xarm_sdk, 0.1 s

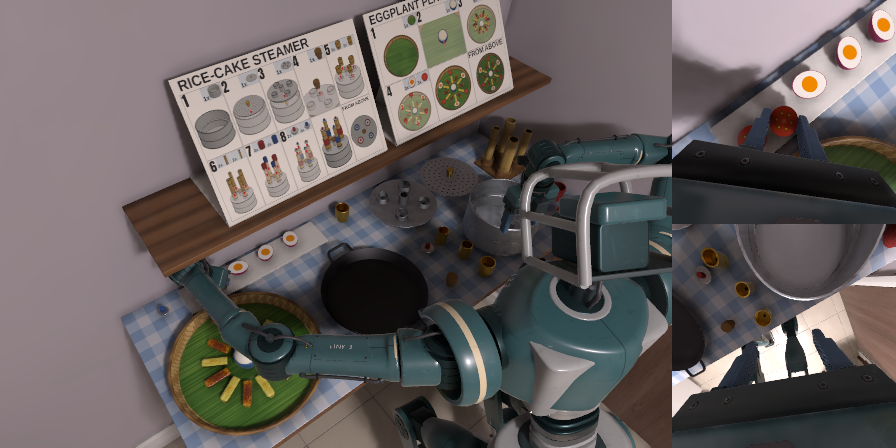R 335 -154 187, 0 0 -100, -4 -100 0, 76. L 541 574 46, 42 -28 -87, -56 -83 -1, 36. Base. Camera -276 567 1090, 63 -24 -74, -36 -93 0
right.set_servo_cartesian([335.0, -154.1, 187.2, 179.8, 0.2, -2.4])
right.set_gripper_position(587)
left.set_servo_cartesian([541.3, 574.3, 46.2, -179.7, -29.9, -34.3])
left.set_gripper_position(281)
base.move(0.0, 0.0, 0.0)

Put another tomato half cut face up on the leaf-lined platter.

right.set_servo_cartesian([334.7, -154.0, 187.4, 179.8, 0.2, -2.4])
left.set_servo_cartesian([508.2, 582.8, 58.2, -179.7, -29.9, -35.3])
left.set_gripper_position(265)
base.move(0.1, 0.0, 0.0)
